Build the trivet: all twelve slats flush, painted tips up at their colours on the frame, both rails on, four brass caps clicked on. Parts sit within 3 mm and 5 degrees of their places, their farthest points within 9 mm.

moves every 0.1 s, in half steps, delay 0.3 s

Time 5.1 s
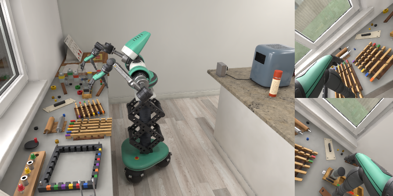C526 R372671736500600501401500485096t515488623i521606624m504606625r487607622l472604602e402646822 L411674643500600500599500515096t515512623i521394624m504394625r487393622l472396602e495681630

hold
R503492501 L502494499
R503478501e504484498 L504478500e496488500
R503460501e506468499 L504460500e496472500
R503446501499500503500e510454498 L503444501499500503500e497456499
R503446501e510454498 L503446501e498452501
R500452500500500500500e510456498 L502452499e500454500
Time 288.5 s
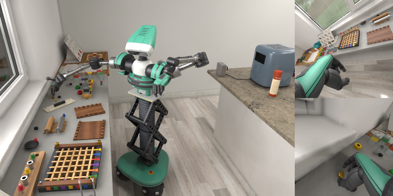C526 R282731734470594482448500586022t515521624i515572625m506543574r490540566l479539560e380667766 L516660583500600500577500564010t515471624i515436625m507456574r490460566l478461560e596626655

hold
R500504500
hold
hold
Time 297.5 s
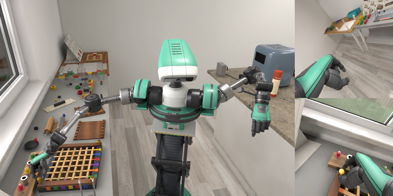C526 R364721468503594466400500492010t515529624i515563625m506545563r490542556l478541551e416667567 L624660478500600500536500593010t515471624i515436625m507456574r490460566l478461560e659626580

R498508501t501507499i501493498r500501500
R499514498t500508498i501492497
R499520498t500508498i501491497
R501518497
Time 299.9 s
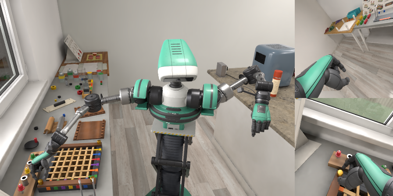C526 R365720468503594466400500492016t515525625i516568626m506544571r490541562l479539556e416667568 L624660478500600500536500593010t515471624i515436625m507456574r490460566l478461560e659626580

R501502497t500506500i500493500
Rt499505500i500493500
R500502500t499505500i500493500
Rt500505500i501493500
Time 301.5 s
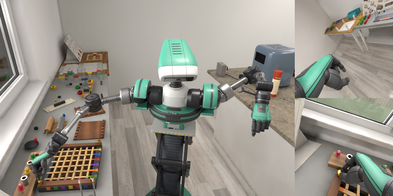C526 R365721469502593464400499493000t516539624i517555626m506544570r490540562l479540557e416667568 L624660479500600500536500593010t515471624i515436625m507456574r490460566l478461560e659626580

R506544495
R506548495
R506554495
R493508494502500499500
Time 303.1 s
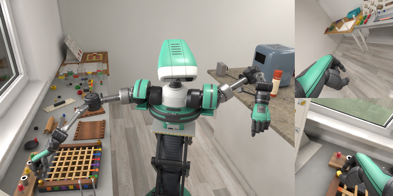C526 R367716469504594467401500488011t515528625i516564627m506544571r491541562l479539557e416666570 L624660478501600500536500593010t515471624i515436625m507456574r490460566l478461560e659626580

R558456530523470507500r500500502
R558454530521468508500
R556454531521468508500r500499501
R554456530519470509500r500499501
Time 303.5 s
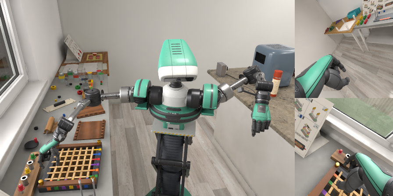C526 R379706477506598483406500467034t515513624i515580625m506543574r490541564l479539559e415662577 L624660478500600500536500593010t515471624i515436625m507456574r490460566l478461560e659626580

R548464526515476508500
R529478515509486505500
R511492504504494500500
hold
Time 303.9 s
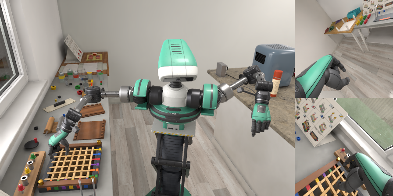C526 R390697483501600497415500448034t515513624i515581625m506543574r490540566l479539560e415659583 L624660478500600500536500593010t515471624i515436625m507456574r490460566l478461560e659626580

hold
L500500500
hold
hold
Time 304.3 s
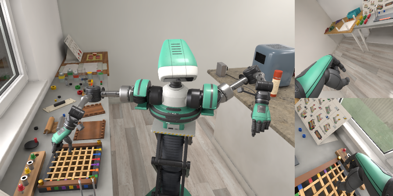C526 R393695485500600500417500444034t515513624i515581625m506543574r490540566l479539560e415658584 L624660478500600500536500593010t515471624i515436625m507456574r490460566l478461560e659626580

hold
hold
hold
hold
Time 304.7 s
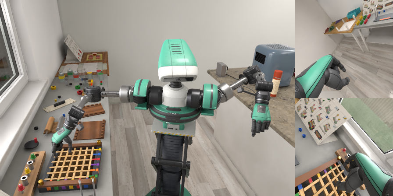C526 R393695485500600500417501444034t515513624i515581625m506543574r490540566l479539560e415658584 L624660478500600500536500593010t515471624i515436625m507456574r490460566l478461560e659626580

hold
hold
hold
hold
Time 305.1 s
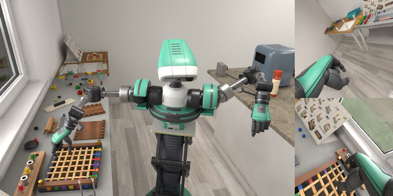C526 R393695485500600500417501444034t515513624i515581625m506543574r490540566l479539560e415658584 L624660478500600500536500593010t515471624i515436625m507456574r490460566l478461560e659626580

done
